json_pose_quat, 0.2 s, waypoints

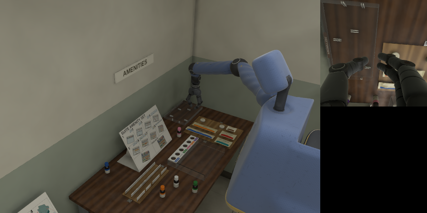R 824 -827 108, 0 0 -100, -100 -1 0, 24, tips 0 -26 177, 15 20 178, -15 20 178. Base. Camera -95 1083 1365, 47 -72 -52, -84 -55 0
{"arm": {"position": [0.824, -0.827, 0.108], "rotation": [0.001, -0.712, 0.702, 0.000], "gripper": 0.024, "thumb": [0.000, -0.026, 0.177], "index": [0.015, 0.020, 0.178], "middle": [-0.015, 0.020, 0.178]}, "base": [0.000, 0.000, 0.000]}

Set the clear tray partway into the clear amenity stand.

{"arm": {"position": [0.824, -0.827, 0.100], "rotation": [0.000, -0.712, 0.703, -0.002], "gripper": 0.017, "thumb": [0.000, -0.023, 0.177], "index": [0.015, 0.019, 0.178], "middle": [-0.015, 0.019, 0.178]}}
